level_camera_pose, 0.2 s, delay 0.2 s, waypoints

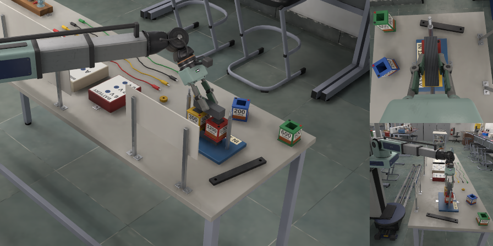R 118 1112 1622, 49 74 -46, -68 0 -73, 29. Base. Camera 1260, 2 59 81, 100 -4 0
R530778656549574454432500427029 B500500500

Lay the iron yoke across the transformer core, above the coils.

R529781656549574454432501427000 B500499500
